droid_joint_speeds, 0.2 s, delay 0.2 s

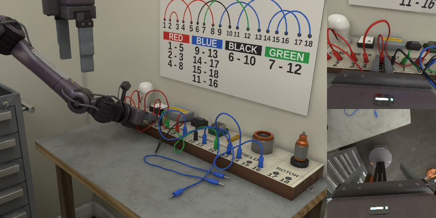R joints 162 25 -113 126 -55 57 -164, 301 -53 380, 0 0 -100, 0 -100 0, 110. L joints 71 52 -117 84 21 -43 -80, 676 334 63, 91 19 -36, 20 -98 0, 12. Torso joints 735. Base. Camera 106 -675 512, 49 80 -34, 85 -52 0

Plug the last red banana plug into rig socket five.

[-0.01, -0.02, -0.02, -0.02, 0.00, 0.00, -0.02, 0.00, -0.02, -0.01, 0.02, -0.04, -0.04, 0.04, 0.03, 1.00, -0.001, 0.000, 0.000, 0.00]
